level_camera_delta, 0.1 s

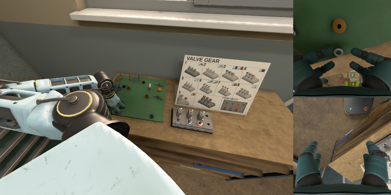R 418 260 -76, 0 100 0, -63 0 78, 112, tips 19 -66 131, 19 66 131, -19 66 131, -19 -66 131. L -184 532 349, 1 100 -1, 86 -2 -50, 34, tips 19 25 109, 19 -25 110, -19 -25 110, -19 25 110. Base. Head 51 50. Camera 565, 0 77 64, 100 0 0

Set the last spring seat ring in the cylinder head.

R500500500500500500500 L478503482501504501501t500501500i500500500m500500500r500500500 B500500500
